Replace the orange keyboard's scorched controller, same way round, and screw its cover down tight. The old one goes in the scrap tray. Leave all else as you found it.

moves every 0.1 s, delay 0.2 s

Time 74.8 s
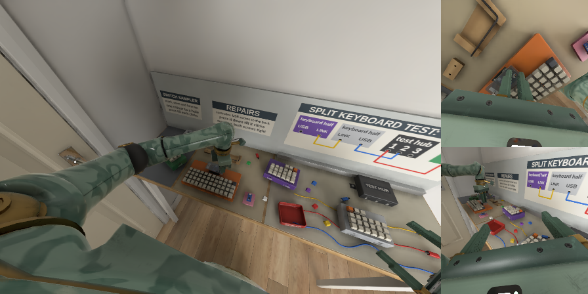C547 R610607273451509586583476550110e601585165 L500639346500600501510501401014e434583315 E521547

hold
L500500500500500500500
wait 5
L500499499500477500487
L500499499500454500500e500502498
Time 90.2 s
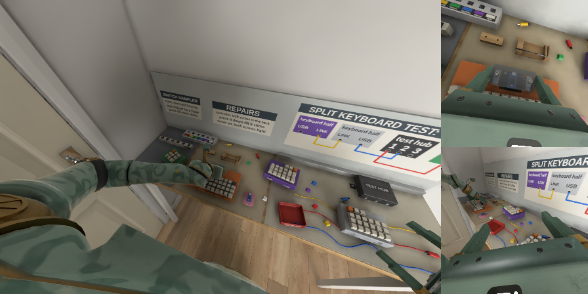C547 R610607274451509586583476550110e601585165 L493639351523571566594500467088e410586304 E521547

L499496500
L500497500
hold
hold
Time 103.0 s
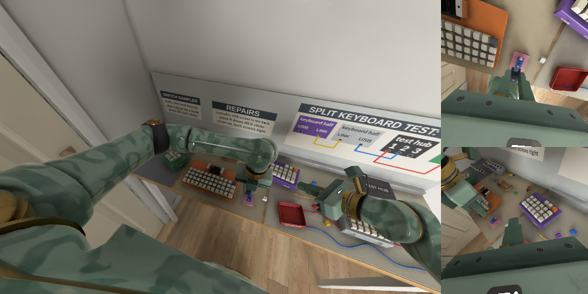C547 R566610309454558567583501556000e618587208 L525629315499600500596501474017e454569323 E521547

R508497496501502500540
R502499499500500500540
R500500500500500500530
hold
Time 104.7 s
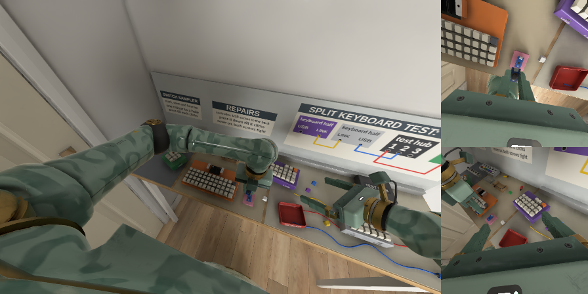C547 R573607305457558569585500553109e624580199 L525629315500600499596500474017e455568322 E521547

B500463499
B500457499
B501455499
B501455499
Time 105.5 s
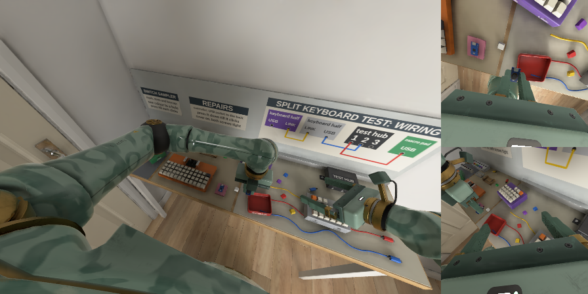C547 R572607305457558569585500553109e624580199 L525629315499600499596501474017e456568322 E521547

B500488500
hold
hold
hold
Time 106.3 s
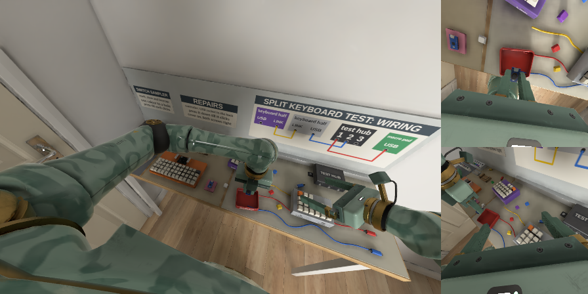C547 R572607305457558569585500553109e622580200 L525629315499600499596500474017e454568323 E521547

L500505499
L501512499
L501520499
L501526499500499499500
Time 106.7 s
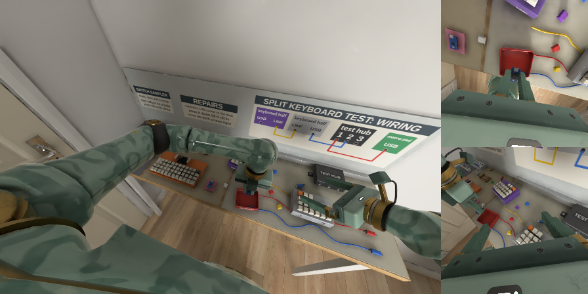C547 R572607305457558569585500553109e622580200 L525630315499600499596501473017e454569323 E521547

L501528498
L501525499
L500518499
L500511500
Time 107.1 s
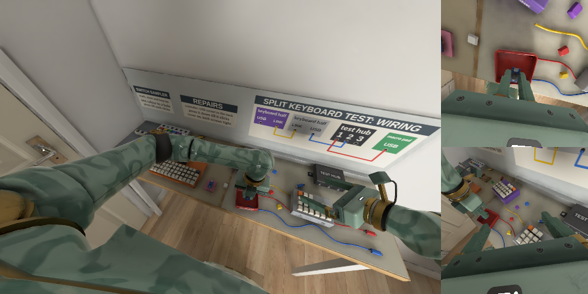C547 R572607305457558569585500553109e622580200 L526640314500600499597500474017e455575319 E521547

L500506500
L500503500
hold
L499502500500500500511
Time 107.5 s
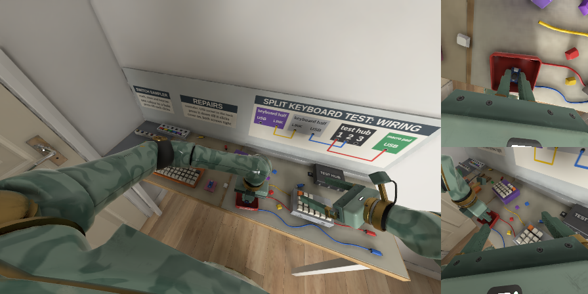C547 R572607305457558569585500553109e622580200 L526646314500600499597500474017e455579318 E521547

hold
hold
L500499499
hold
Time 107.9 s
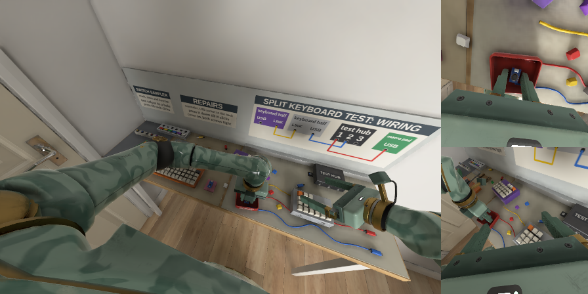C547 R572607305457558569585500553109e622580200 L526647314500600500597500474028e455579317 E521547

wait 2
L500492500
L500484500
L500473500
L500466500
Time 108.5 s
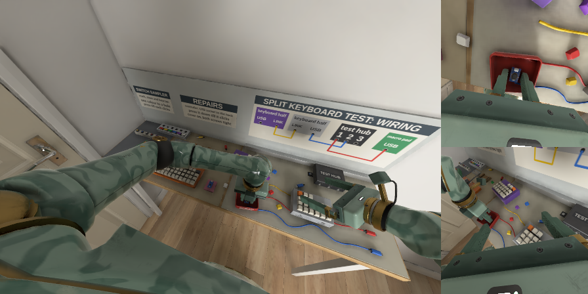C547 R572607305457558569585500553109e622580200 L526644314500600500597500474028e455577319 E521547

L501467501500502500500
L503474502501505500500
L504484503501506501500
L504492503501505501500
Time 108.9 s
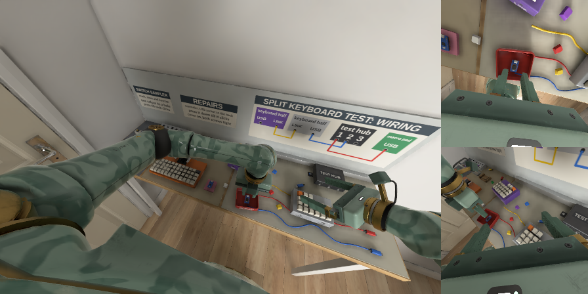C547 R572607305457558569585500553109e622580200 L526631315500600500596500472028e455569322 E521547

hold
hold
hold
B500503500
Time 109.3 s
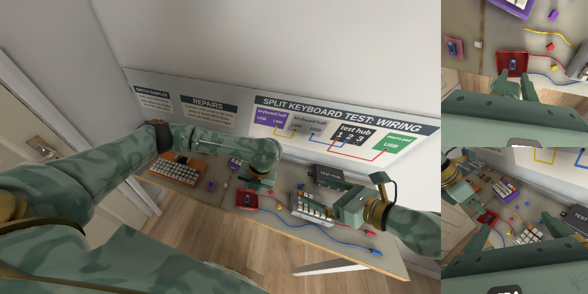C547 R572607305457558569585500553109e622580200 L528628316500600501594501467028e456568323 E521547

B500512500
B500524499
B500536499
B499545500
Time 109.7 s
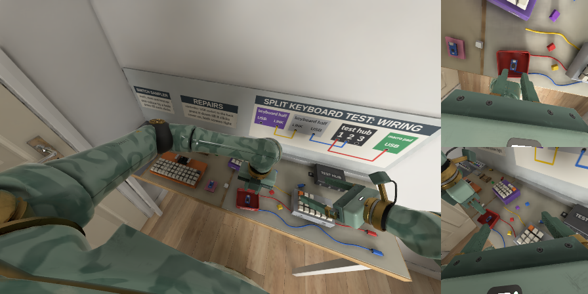C547 R572607305457557569585501553109e619580201 L527628316499600501594501467028e454568324 E521547

B499550500
B500551499
B500549499
B499544499
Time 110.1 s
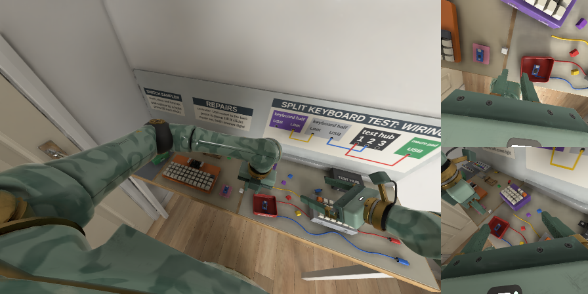C547 R573607305457558569585500553109e620580201 L528628316500600501594501467028e454568324 E521547

B499535500
B500524500
L502500499500500500500 B500512500
hold
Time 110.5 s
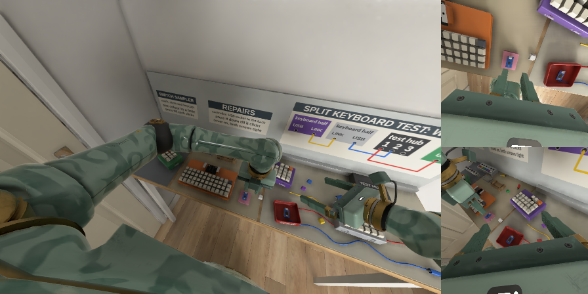C547 R573607305457558569585500553109e622580200 L528628316500600501594501467028e457568323 E521547

hold
hold
L499499500
hold
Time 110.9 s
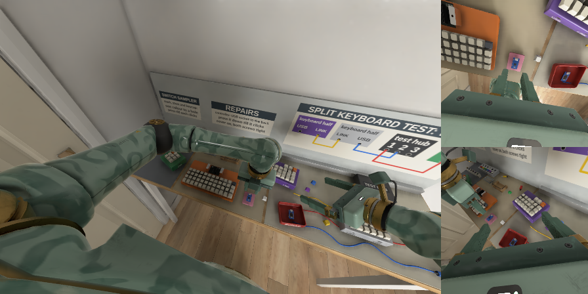C547 R572607305457558569585500553109e622580200 L527628316500600501594501467028e456568323 E521547

hold
hold
L500505499
L500511500
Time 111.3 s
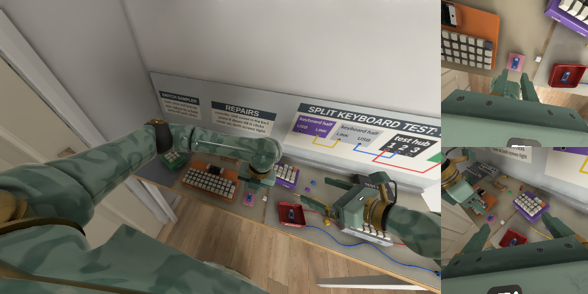C547 R572607305457558569585500553109e622580200 L528628316500600501594501467028e456568323 E521547

L501517500
L501520499
L501517499
L500511500
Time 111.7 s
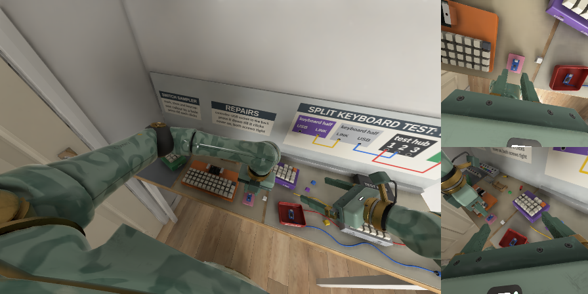C547 R572607305457558569585500553109e622580200 L528634316500600501594501467028e457572321 E521547

L500506500
hold
hold
hold
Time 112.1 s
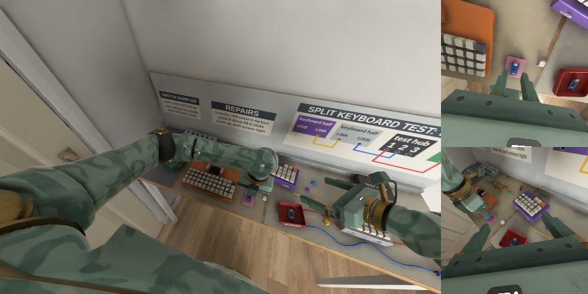C547 R572607305457558569585500553109e622580200 L528638316500600501594501467028e457574320 E521547

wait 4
L499505500
L499510500499500500500
L499512500
L500513500499500500500
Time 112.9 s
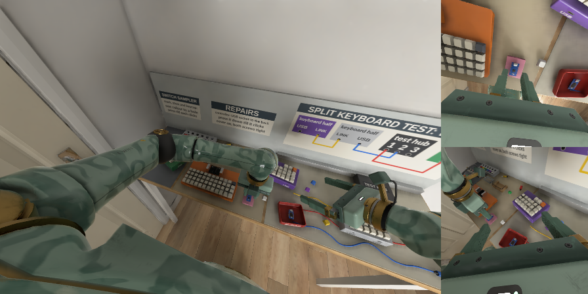C547 R572607305457558569585500553109e622580200 L528639316500600501594501467028e457575320 E521547

L500510500
L500505500
hold
hold
